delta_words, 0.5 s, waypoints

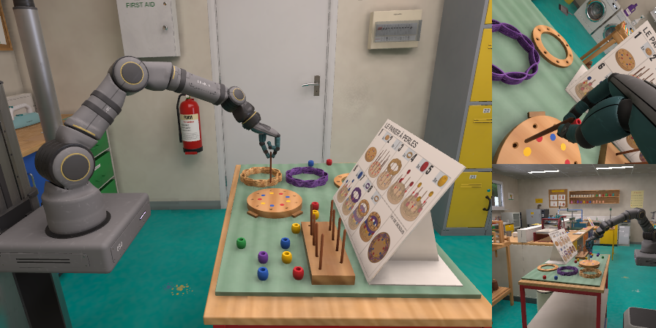R 68 334 1027, 4 100 -3, 100 -4 -5, 0, tips 13 32 104, 13 47 105, 6 37 58. Base. Camera 495, -1 33 94, 100 3 0

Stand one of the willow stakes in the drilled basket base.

R left 1 down 22 away 3t500502499i500498499m500500500 B500500500
